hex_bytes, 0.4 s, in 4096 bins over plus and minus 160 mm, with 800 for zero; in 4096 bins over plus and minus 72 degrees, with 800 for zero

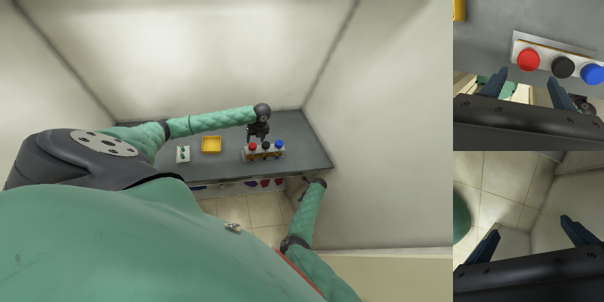R 569 1101 352, 0 100 0, 78 0 62, 110. L 165 695 547, 0 100 0, 99 0 11, 72. Base. Head 34 55. Camera 1678, 0 83 56, 100 0 0

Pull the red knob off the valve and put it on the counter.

8008008008008008000008677E9A8F80B80E800587800800800800800
